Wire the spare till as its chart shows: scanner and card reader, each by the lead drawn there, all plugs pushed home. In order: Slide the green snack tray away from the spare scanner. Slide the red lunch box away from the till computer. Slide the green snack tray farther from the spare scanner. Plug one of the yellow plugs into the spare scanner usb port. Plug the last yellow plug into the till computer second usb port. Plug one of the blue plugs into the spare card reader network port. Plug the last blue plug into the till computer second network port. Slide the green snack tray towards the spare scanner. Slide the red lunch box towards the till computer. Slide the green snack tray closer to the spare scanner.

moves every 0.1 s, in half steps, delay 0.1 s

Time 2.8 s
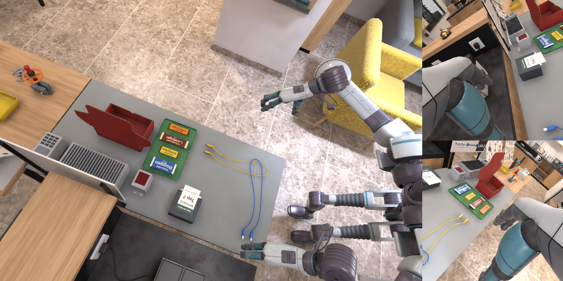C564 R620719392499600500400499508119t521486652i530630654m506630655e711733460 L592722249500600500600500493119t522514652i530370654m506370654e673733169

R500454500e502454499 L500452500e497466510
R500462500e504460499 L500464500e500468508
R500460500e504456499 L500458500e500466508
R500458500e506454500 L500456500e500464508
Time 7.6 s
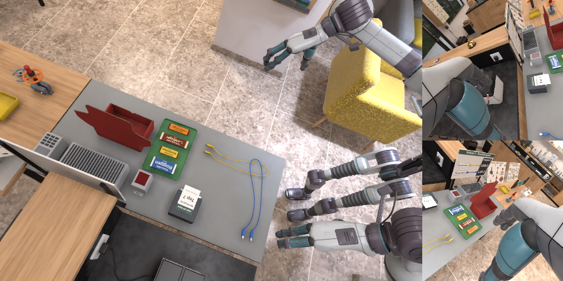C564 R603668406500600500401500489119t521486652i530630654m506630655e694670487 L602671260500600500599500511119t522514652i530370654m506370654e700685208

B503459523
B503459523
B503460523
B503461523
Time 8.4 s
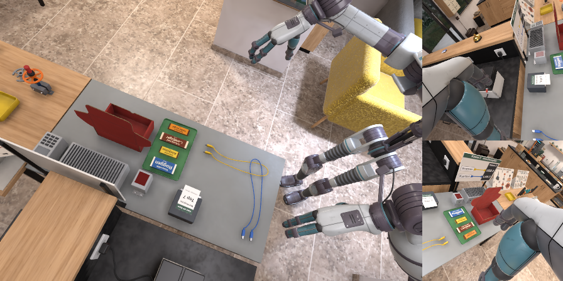C564 R591668414500600500403500477119t521486652i530630654m506630655e669670505 L607670269500600500597500524119t522514652i530370654m506370654e712685231

B502471517
B502474515
B501477513
B501480511
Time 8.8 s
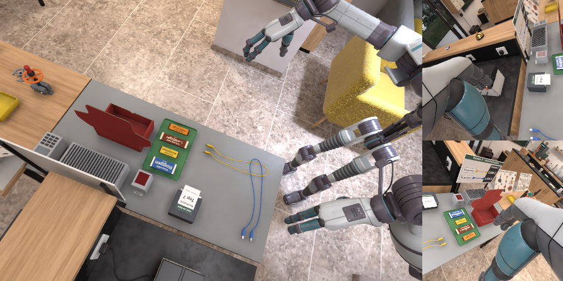C564 R585668417500600500404500472119t521486652i530630654m506630655e660670511 L609670273500600500596500528119t522514652i530370654m506370654e716685239

B501483509
B501486508
B500490506
B500494504
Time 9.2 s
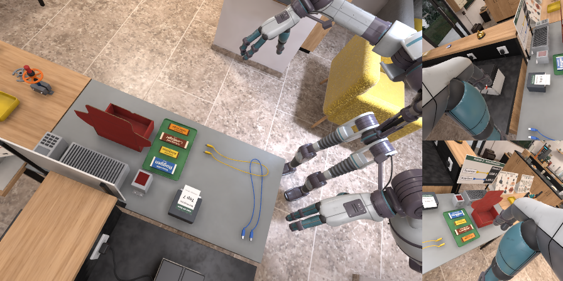C564 R583668418500600500405500470119t521486652i530630654m506630655e654670515 L610670275500600500595500531119t522514652i530370654m506370654e717685244

hold
B501499500
B501498500
B501497502
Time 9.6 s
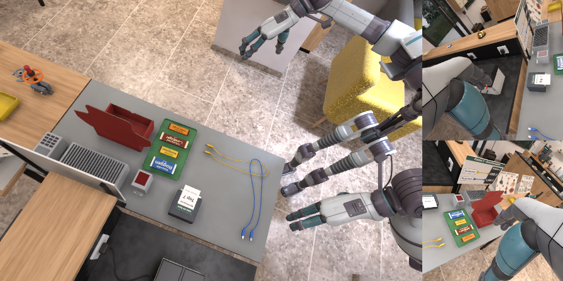C564 R582668418500600500405500469119t521486652i530630654m506630655e653670516 L610670275500600500595500531119t522514652i530370654m506370654e718685245

B501495503
B501493503
B502492503
B503491504
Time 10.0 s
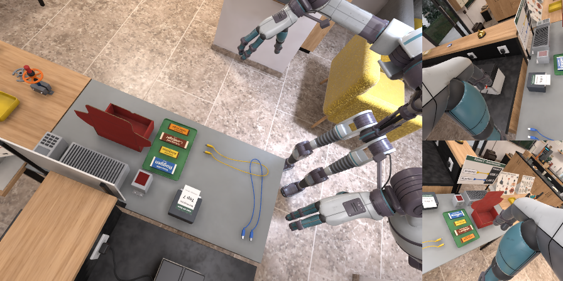C564 R581668418500600500405500469119t521486652i530630654m506630655e651670517 L610671276500600500595500532119t522514652i530370654m506370654e718685247

B503490505
B503488506
B504487506
B504485507
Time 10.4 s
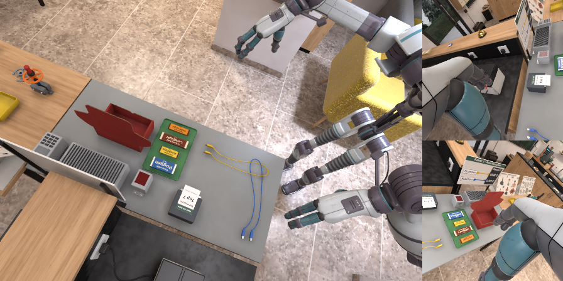C564 R578668419500600500406500467119t521486652i530630654m506630655e647670519 L609671277501600500594499533119t522514652i530370654m506370654e717685250

B504484507
B505482508
B505481509
B506480510
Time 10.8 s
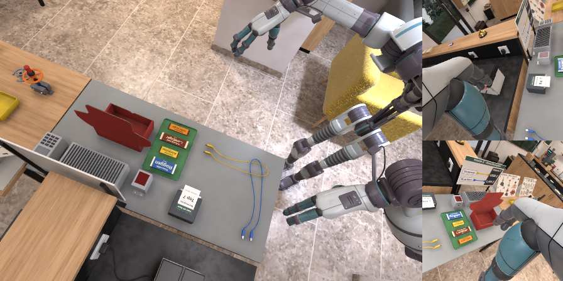C564 R574668421500600500406500465119t521486652i530630654m506630655e641670522 L608670279500600500594500535119t522514652i530370654m506370654e717685254

B506479510
B506478510
B506476511
B507475512
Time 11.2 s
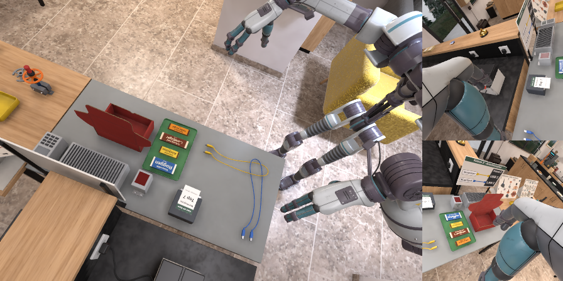C564 R568668423500600500407500462119t521486652i530630654m506630655e632670525 L606671282500600500593500538119t522514652i530370654m506370654e716685260

B508474512
B508473513
B508472513
B508470514
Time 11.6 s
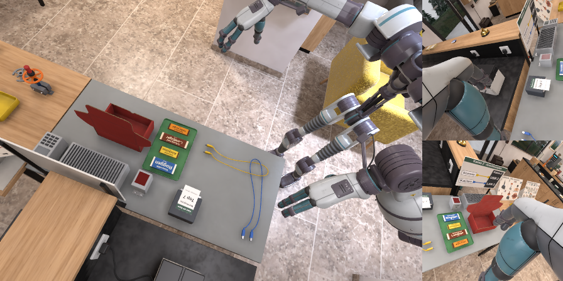C564 R561668425500600500409500459119t521486652i530630654m506630655e622670530 L604670286500600500591500541119t522514652i530370654m506370654e714685267

B509469514
B509468515
B509468515
B509467516
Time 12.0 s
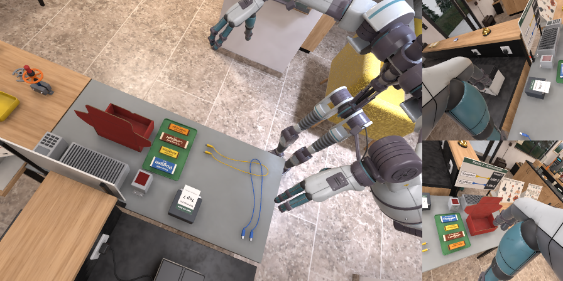C564 R553668428500600500410500455119t521486652i530630654m506630655e609670534 L601670290500600500589500545119t522514652i530370654m506370654e713685276

B510466516
B510465517
B510464517
B511463517
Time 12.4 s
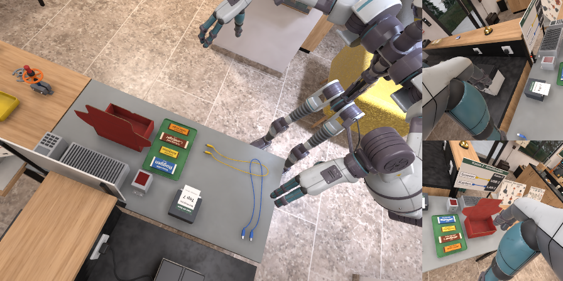C564 R543668429500600500413500451119t521486652i530630654m506630655e595670539 L599670294500600500587500549119t522514652i530370654m506370654e710685285

B511462517
B511461518
B511461519
B512461519
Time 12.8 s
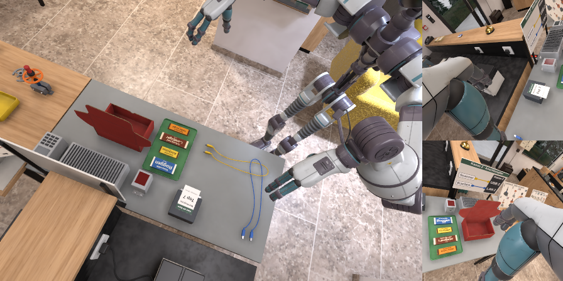C564 R533668431500600500415500447119t521486652i530630654m506630655e579670543 L595670299500600500585500553119t522514652i530370654m506370654e707685296

B512460519
B512459519
B511458519
B512458519
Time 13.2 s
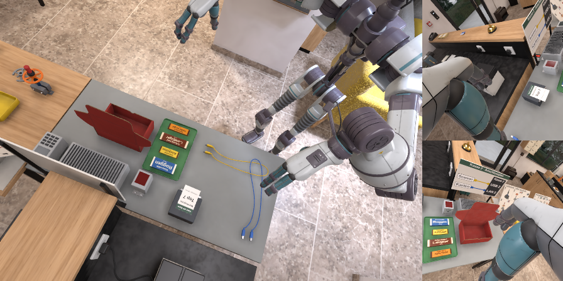C564 R522668432500600500418500442119t521486652i530630654m506630655e562670546 L591670304500600500582500558119t522514652i530370654m506370654e703685306

B512458520
B512458520
B512457520
B513457520
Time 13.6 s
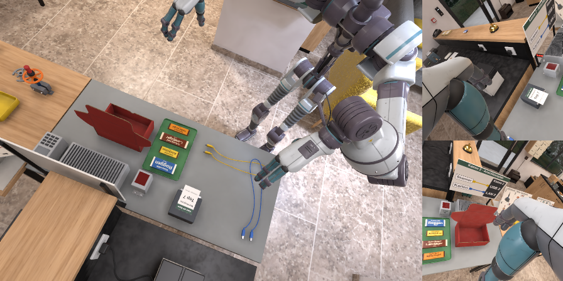C564 R510668433500600500422500438119t521486652i530630654m506630655e544670549 L586670309500600500578500562119t522514652i530370654m506370654e698685318

B513457521
B513456521
B513456521
B513456520
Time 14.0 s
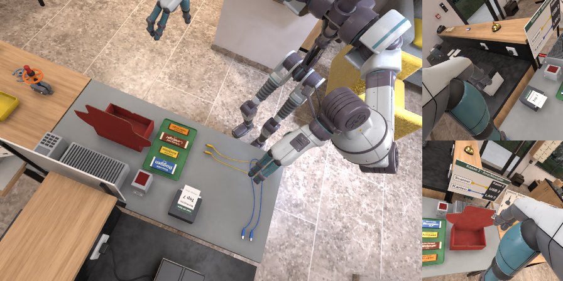C564 R498668433500600500425500433119t521486652i530630654m506630655e525670551 L581670313500600500574500567119t522514652i530370654m506370654e692685329

B512456520
B512456521
B513456521
B513456521
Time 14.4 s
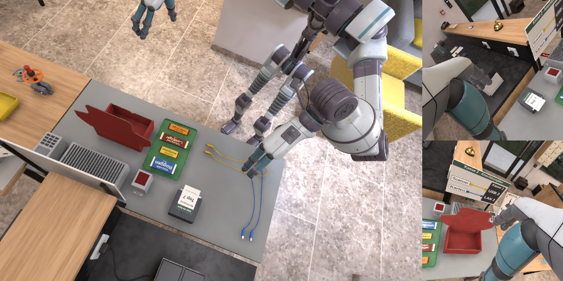C564 R485668432500600500430500429119t521486652i530630654m506630655e505670552 L576670318500600500570500571119t522514652i530370654m506370654e685685340

B513457520
B512457520
B512457520
B512457520
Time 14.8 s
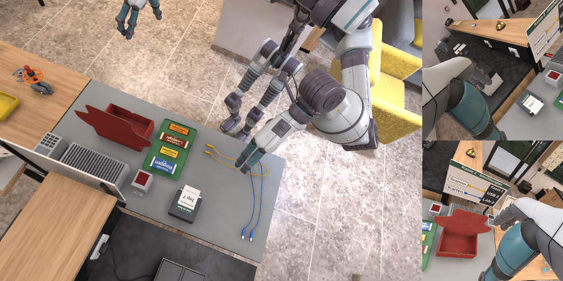C564 R473668431500600500434500425119t521486652i530630654m506630655e486670551 L570671322500600500566500575119t522514652i530370654m506370654e678685350

B513457520
B512458520
B512458520
B512459520
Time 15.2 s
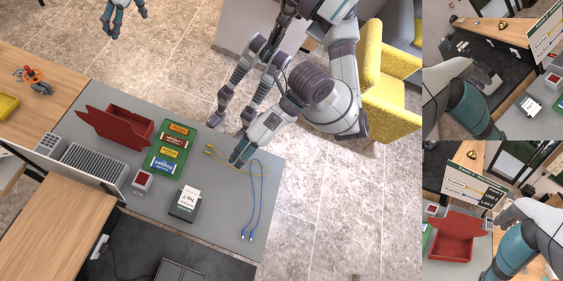C564 R461668429500600500438500421119t521486652i530630654m506630655e467670550 L564670326500600500562500579119t522514652i530370654m506370654e671685360

B512459519
B512460519
B511460518
B511461518
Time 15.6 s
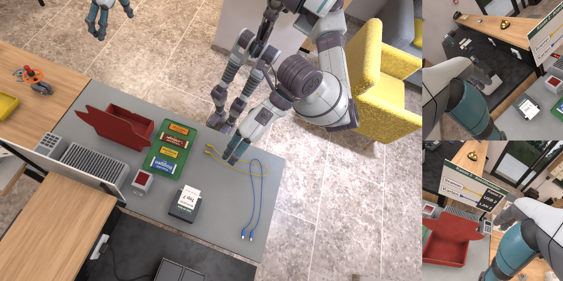C564 R450668426500600500443500418119t521486652i530630654m506630655e450670547 L559670329500600500557500582119t522514652i530370654m506370654e663685369

B511462518
B511463518
B511463517
B510464517
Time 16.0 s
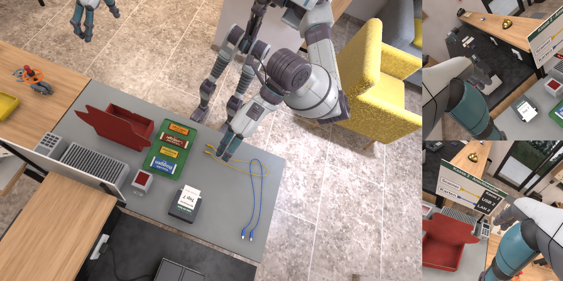C564 R440668423500600500447500415119t521486652i530630654m506630655e433670544 L553670331500600500553500585119t522514652i530370654m506370654e656685377

B510465517
B510465516
B510466515
B509467515
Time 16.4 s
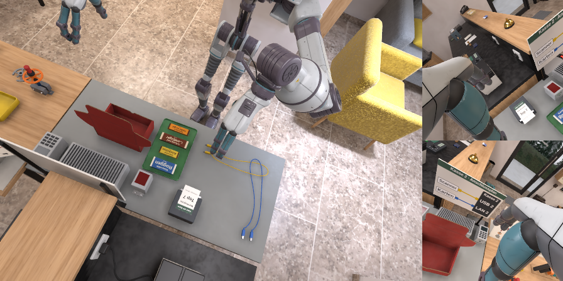C564 R431668420500600500451500413119t521486652i530630654m506630655e418670540 L548670333500600500549500587119t522514652i530370654m506370654e648685384

B509469515
B508470515
B508471514
B508472513
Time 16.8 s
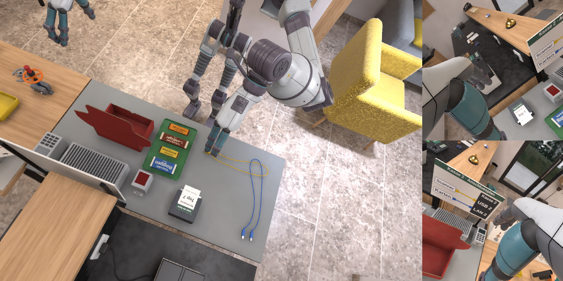C564 R423668417500600500455500411119t521486652i530630654m506630655e405670536 L544670335500600500545500589119t522514652i530370654m506370654e641685390

B508473512
B507474512
B507475512
B507476512
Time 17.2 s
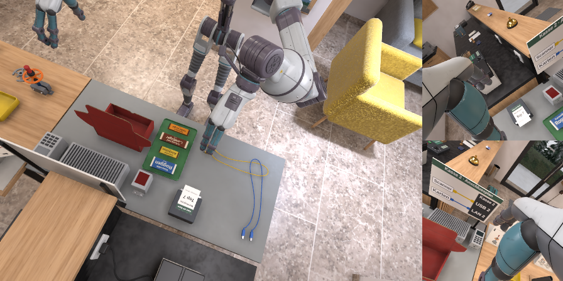C564 R416668414500600500458500409119t521486652i530630654m506630655e393670532 L539671336500600500542500591119t522514652i530370654m506370654e635685395

B506477511
B506479510
B506480509
B505481508
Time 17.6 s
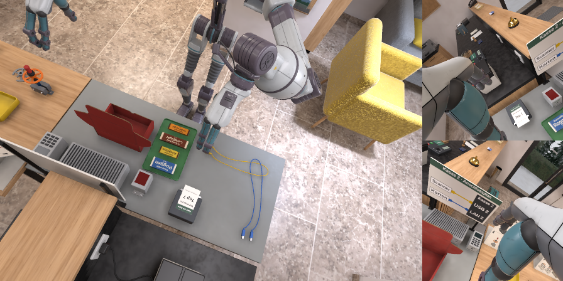C564 R410668411500600500461500408119t521486652i530630654m506630655e384670529 L536670338500600500539500592119t522514652i530370654m506370654e630685399

B504483508
B504484508
B504485507
B504487506
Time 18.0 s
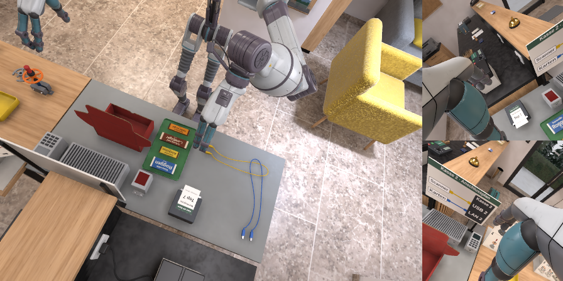C564 R406668409500600500463500407119t521486652i530630654m506630655e377670526 L534670338500600500537500593119t522514652i530370654m506370654e626685402

B504489505
B503490505
B502491504
B502492504
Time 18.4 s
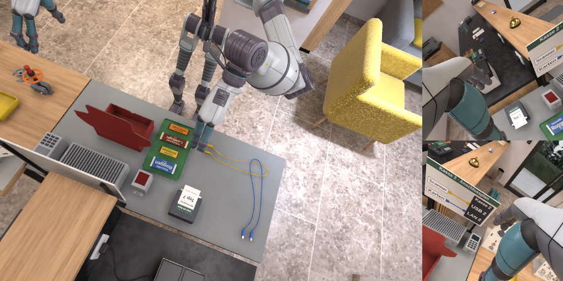C564 R403668407500600500464500407119t521486652i530630654m506630655e372670524 L532671338500600500536499593119t522514652i530370654m506370654e623685404

B502493503
B501495502
B501497501
hold
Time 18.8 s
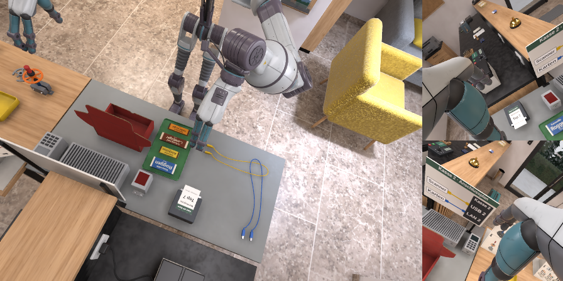C564 R402668407500600500465500406119t521486652i530630654m506630655e369670523 L531670339500600500535500594119t522514652i530370654m506370654e621685405

hold
hold
hold
hold
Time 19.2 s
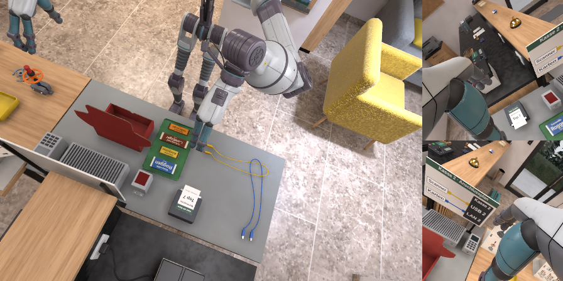C564 R402668406500600500465500406119t521486652i530630654m506630655e369670522 L531670339500600500535500594119t522514652i530370654m506370654e621685405

hold
hold
hold
hold
E504500
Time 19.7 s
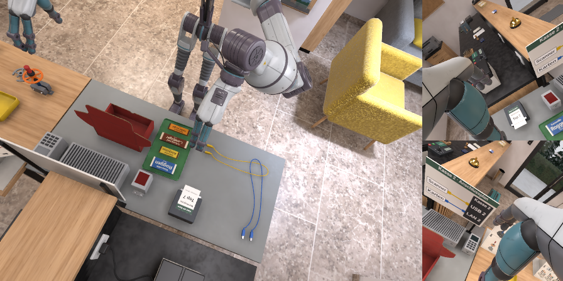C564 R402668406500600500465500406119t521486652i530630654m506630655e369670522 L531670339500600500535500594119t522514652i530370654m506370654e621685405

E521497
E548493
E580487
E611482
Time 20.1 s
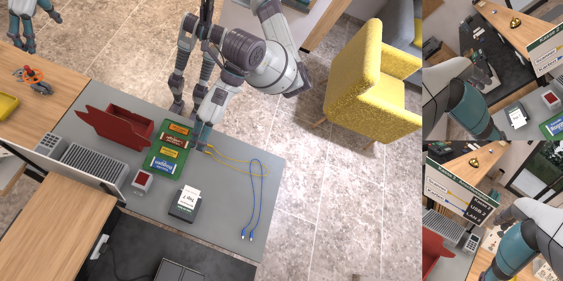C564 R402668406500600500465500406119t521486652i530630654m506630655e369670522 L531670339500600500535500594119t522514652i530370654m506370654e621685405

E636478
E655475
E667473
E669473
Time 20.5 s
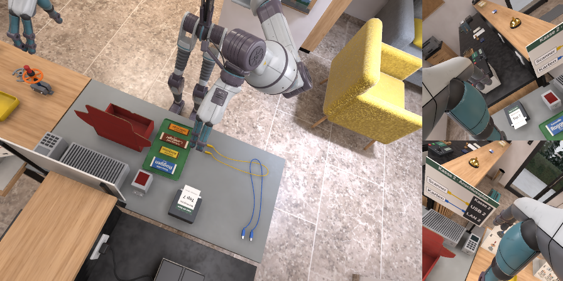C564 R402668406500600500465500406119t521486652i530630654m506630655e369670522 L531670339500600500535500594119t522514652i530370654m506370654e621685405

E663474
E649476
E627480
E598484
